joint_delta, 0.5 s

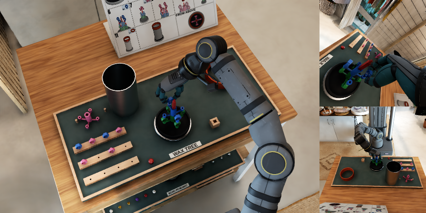R joints -126 -51 -94 61 -19 88 -63, 527 -10 137, -1 1 -100, 21 98 0, 16, tips 13 26 105, 20 56 106, 5 52 105. Torso joints 425. Base. Camera 103 209 968, 43 -19 -88, -41 -91 -1

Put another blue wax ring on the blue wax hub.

R516499504522505469514498t500501500i500499500m500500500 B500500500
